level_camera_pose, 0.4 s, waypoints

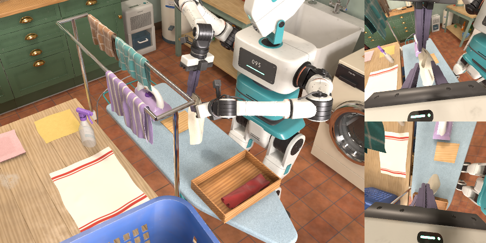R 29 910 1226, -17 98 -11, 80 20 57, 2. L 60 936 1167, -33 58 75, 92 0 40, 40. Base. Camera 2102, 0 66 76, 100 1 0
R507728557483598489580520557002 L515734542467558575592500540040 B500500500

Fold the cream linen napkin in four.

R507728557483598489580520557003 L515734542468558575592500539026
